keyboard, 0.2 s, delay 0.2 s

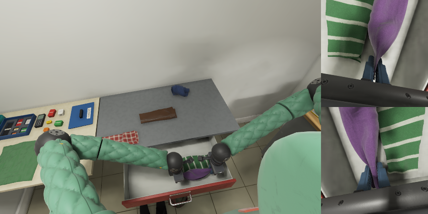R 220 964 340, -7 100 -5, -17 3 99, 15. L 36 964 310, 14 99 -1, 16 -3 -99, 6. Base. Camera 1645, -6 75 65, 100 7 0

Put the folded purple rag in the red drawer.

R> f11 s1 x3 L> f11 s1 x1
